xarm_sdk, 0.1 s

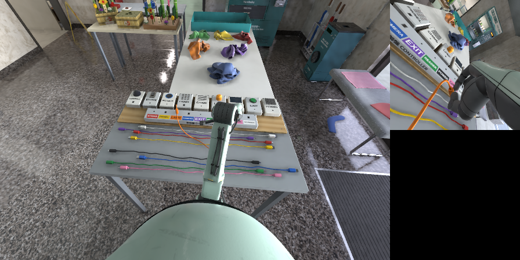R 639 -115 84, 7 -33 -94, 99 -8 10, 0, tips 23 43 129, 25 68 132, 8 54 76, -14 52 67. Base. Camera 106 8 678, 63 7 -77, 11 -99 0
arm.set_servo_cartesian([639.1, -114.9, 83.8, 173.8, 19.0, 83.5])
arm.set_gripper_position(0)
arm.move_thumb(23.5, 42.9, 128.9)
arm.move_index(25.3, 67.7, 131.7)
arm.move_middle(8.4, 54.1, 75.9)
arm.move_ring(-13.8, 52.1, 66.8)
base.move(0.0, 0.0, 0.0)

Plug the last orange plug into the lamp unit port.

arm.set_servo_cartesian([611.5, -125.9, 73.1, 173.9, 28.5, 84.5])
arm.move_thumb(25.1, 58.3, 120.7)
arm.move_index(28.0, 51.3, 120.7)
arm.move_middle(8.4, 54.1, 76.0)
arm.move_ring(-13.7, 51.5, 67.6)
